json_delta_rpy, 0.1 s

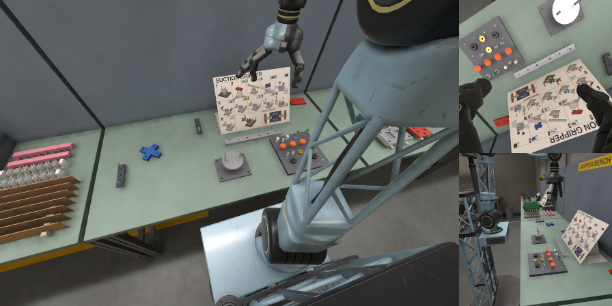R 536 -149 393, -5 3 -100, 54 84 0, 126, tips 0 -77 176, 30 124 157, 0 72 178, -30 124 157. Base. Head -17 54. Camera 10 182 756, 56 -17 -81, -29 -96 0

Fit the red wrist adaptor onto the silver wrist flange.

{"arm": {"position": {"x": 4.7, "y": -21.2, "z": -8.1}, "rotation": {"roll": 0.2, "pitch": 0.5, "yaw": -7.0}, "grip": 0.76, "thumb": {"thumb_x": 0.0, "thumb_y": 1.4, "thumb_z": -0.4}, "middle": {"middle_x": 0.0, "middle_y": 1.7, "middle_z": -0.5}}}
